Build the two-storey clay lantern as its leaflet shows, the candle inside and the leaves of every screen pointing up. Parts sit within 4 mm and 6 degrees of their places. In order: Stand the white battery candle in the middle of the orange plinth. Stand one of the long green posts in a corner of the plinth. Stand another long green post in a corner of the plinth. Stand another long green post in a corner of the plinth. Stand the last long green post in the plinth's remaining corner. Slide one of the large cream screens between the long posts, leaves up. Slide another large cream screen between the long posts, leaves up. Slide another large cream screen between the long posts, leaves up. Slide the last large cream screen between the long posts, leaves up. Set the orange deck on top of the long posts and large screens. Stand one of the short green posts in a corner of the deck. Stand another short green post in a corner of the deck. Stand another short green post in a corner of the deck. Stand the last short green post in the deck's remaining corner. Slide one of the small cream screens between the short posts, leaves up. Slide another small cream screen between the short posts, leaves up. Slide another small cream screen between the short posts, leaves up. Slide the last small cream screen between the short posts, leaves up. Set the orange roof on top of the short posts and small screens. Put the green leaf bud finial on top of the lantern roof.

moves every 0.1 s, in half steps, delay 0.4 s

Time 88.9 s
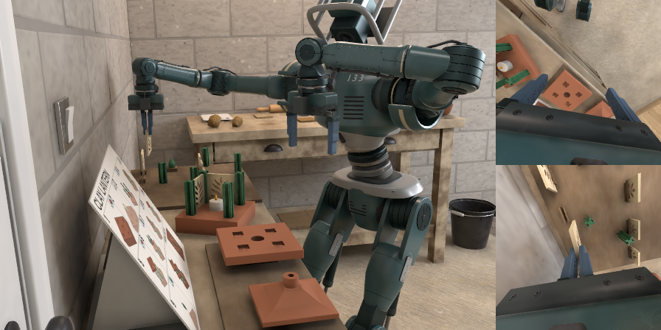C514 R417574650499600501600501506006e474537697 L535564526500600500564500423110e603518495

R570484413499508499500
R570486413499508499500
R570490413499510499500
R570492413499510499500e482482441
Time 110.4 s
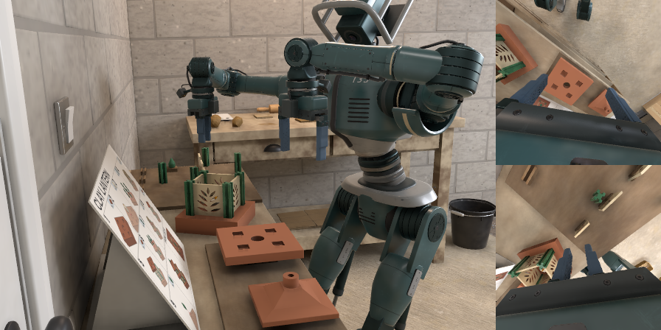C514 R465575616499600500539500592026e484537687 L528564513500600500556500417110e593518476

R482528535500462500500 L484544491500462500500
R483526534500462500500 L484542491500462500500
R483526534500462500500 L484544491500464500500
R482528535501462501500 L484542491499464501500
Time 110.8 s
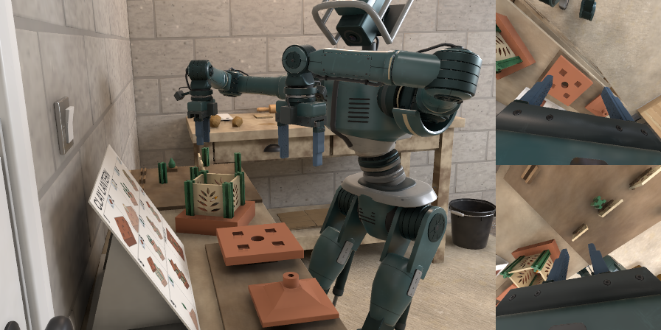C514 R464578620500600500528500596038e486538690 L526569512500600500564500423088e592520476

R483528534501462501500 L485542492499462501500
R483528534499462501500 L484542491501462501500
R483530534500462500500 L484544491501462501500e487512502
R485530532500462500500 L484542491500462500500e486506504
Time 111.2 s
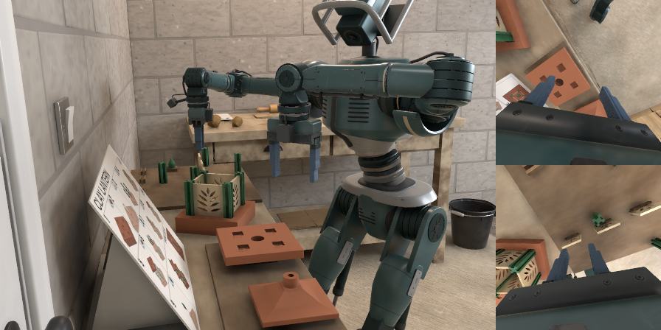C514 R460584627500600500501500600038e490540695 L523578510500600500583500444085e590523475

R486530528500464500500 L485542492500462500500e487512502
R489528525501468501500 L485544492500462500500
R494524516501480501500 L485544492499462501500
R496518507 L485542492499464501500
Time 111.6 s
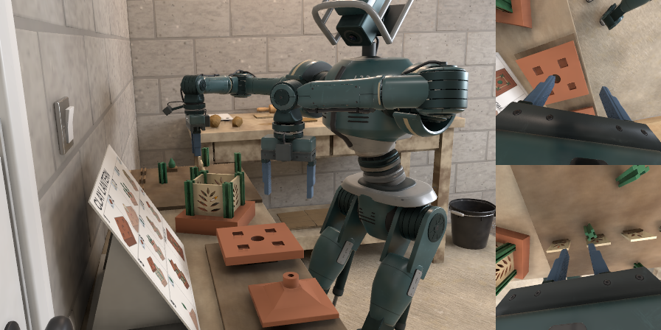C514 R457590634500600500473500596038e494540699 L519587508500600500595500469085e587527475

R497512503 L487540494500466500500
R499508501 L490538493500470500500
L493528496500482500500
L497520497
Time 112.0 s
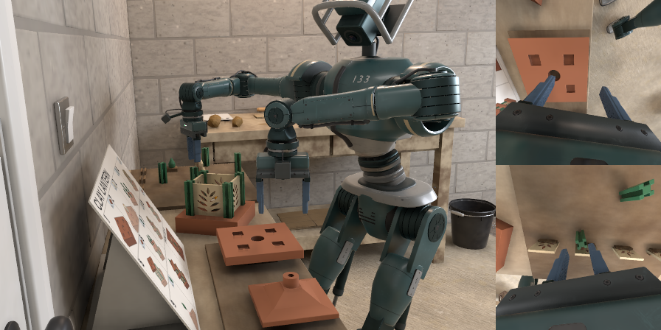C514 R454596639500600501453499588038e496541701 L516596507500600500600500496085e584530476

L500512500
L500508500
hold
hold
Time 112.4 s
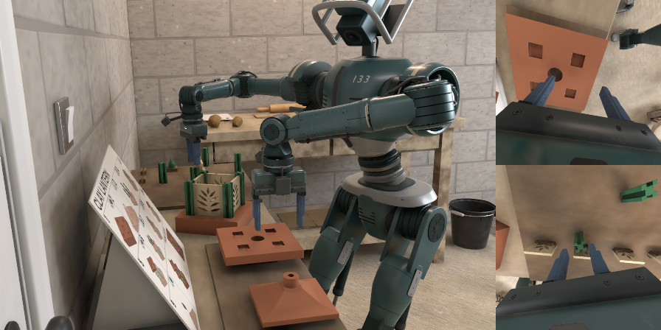C514 R454598640500600501452499588038e496541701 L514604505500600500599500517085e582533476

hold
L500506500
L501514501499500501500
L501524501
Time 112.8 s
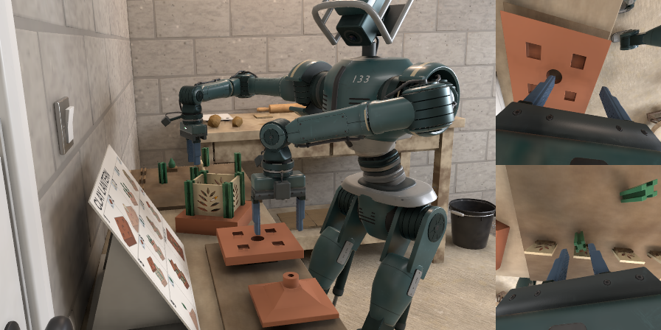C514 R454598640500600501453499588038e496541701 L514606505500600500599500517085e582534476

L500530500
L500530500
L500522500
L500514500
hold
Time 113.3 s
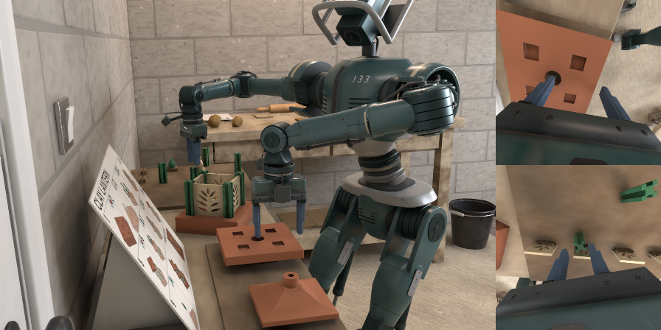C514 R454598640500600501453499588038e496541701 L514609506499600499599501517085e582536476

hold
hold
L500500500500500500473
hold
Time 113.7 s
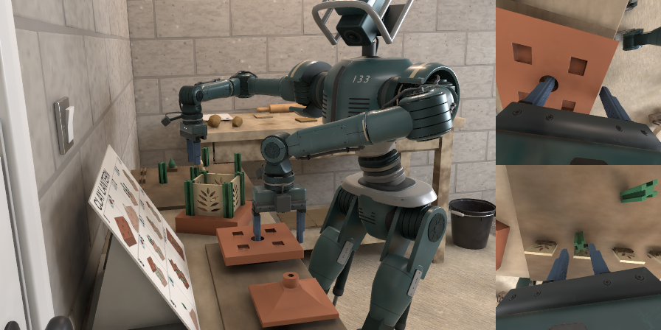C514 R454598640500600501453499588038e496541701 L514614506499600499599501517085e581538477

hold
hold
hold
hold
L500492500
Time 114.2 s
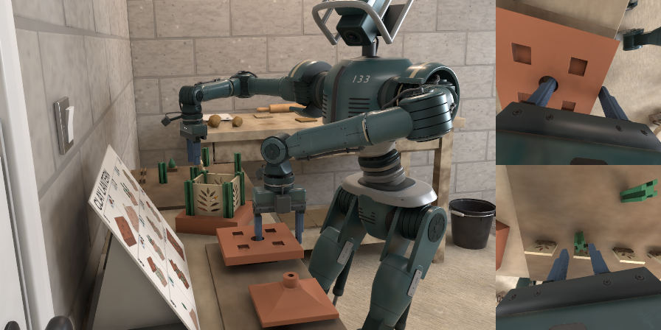C514 R454598640500600501453499588038e496541701 L514614506499600499599501517075e581538477

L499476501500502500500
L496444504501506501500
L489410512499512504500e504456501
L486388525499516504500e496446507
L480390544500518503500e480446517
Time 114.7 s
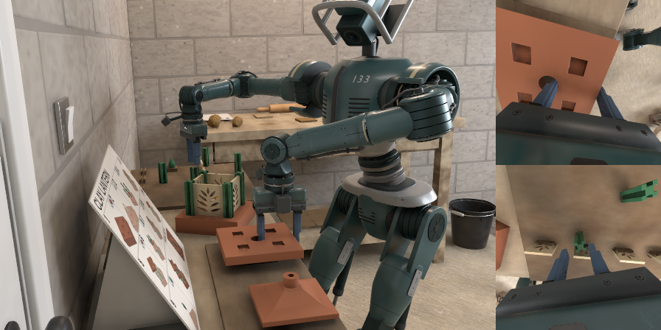C514 R454598640500600501453499588038e496541701 L514614506500600499599501517068e581538477

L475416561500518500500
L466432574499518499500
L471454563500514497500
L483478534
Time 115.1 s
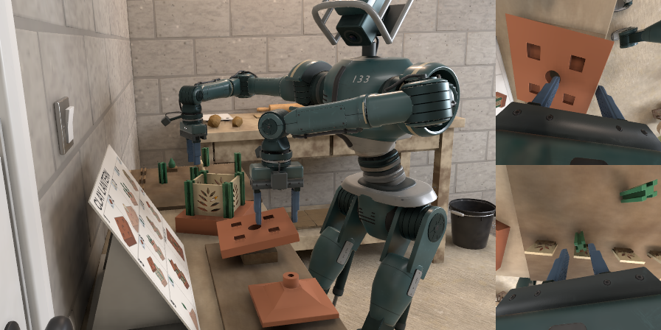C514 R454598640499600501453499588038e496541701 L512598508499600499600501510069e581530477

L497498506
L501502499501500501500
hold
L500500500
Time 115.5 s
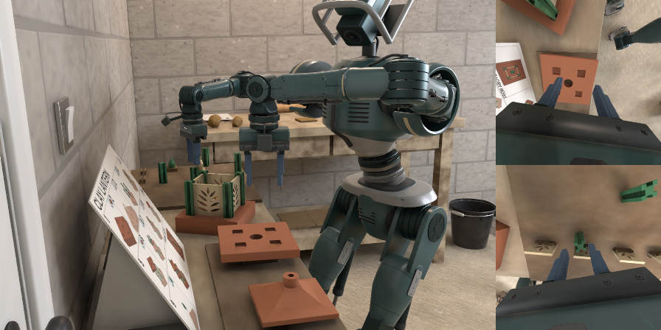C514 R454598640500600501453499588038e496541701 L506582522499600499600501497058e572523484

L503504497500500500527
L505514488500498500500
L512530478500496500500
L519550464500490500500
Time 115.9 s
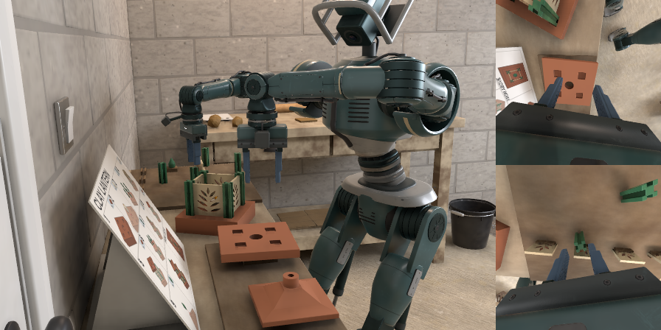C514 R454598640500600501453499588038e496541701 L506582523499600500600501496058e571523484

L526566450500488500500
L527574446500486500500
L526568453500488500500
L518554468500490500500
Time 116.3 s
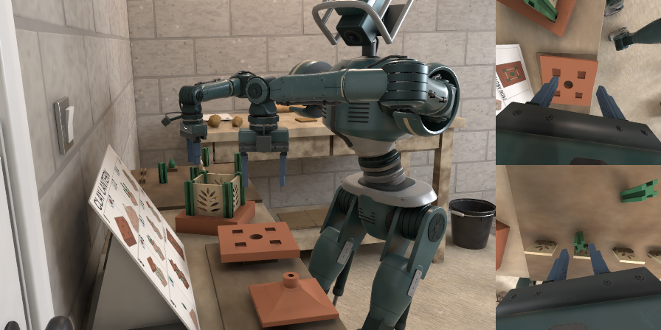C514 R454598640500600501453499588038e496541701 L507585520499600500600501498077e573524482

L510536480500494500500
L504524490
L501514496
L500510500
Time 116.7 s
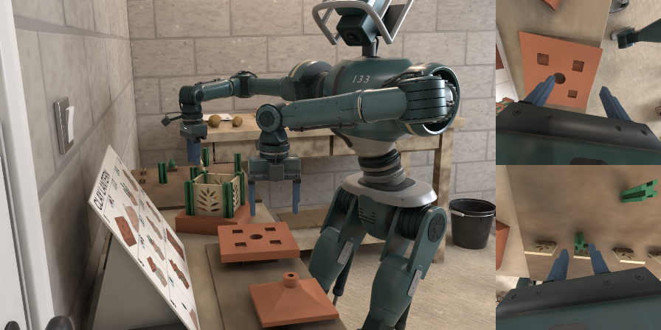C514 R454598640500600501453499588038e496541701 L513599510499600500600501507085e580532477

L500506500
hold
hold
L499506501
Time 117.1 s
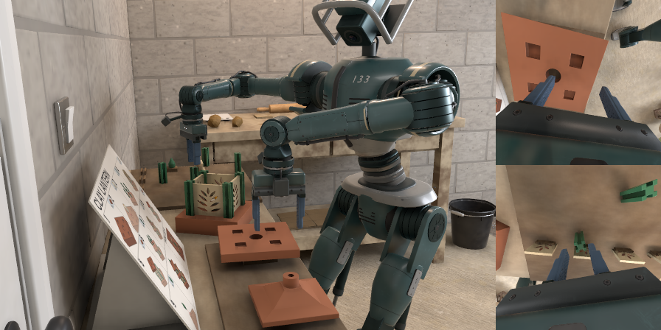C514 R454598640500600501453499588038e496541701 L514605507499600500600501509085e582535477

L497514500499498499500
L497526500
L497532500
L500530500
